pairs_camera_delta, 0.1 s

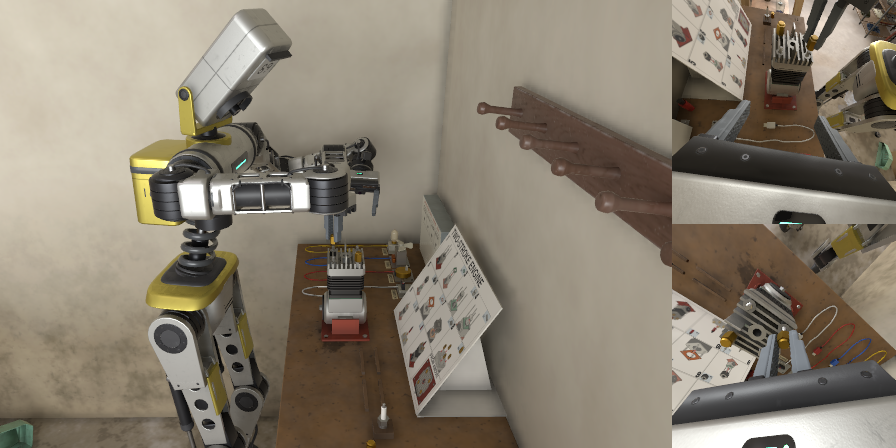R -6 30 1454, 0 92 38, -78 -24 58, 16. L 58 -41 1611, -13 88 -46, -99 -7 14, 90. Base. Camera 830, 1 -92 -38

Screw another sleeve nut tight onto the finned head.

R: position x=-1 y=+2 z=+0 rotation rx=+0.0 ry=+0.1 rz=+0.0 grip=-16 | base forward=+0 left=+0 turn_left=+0.0
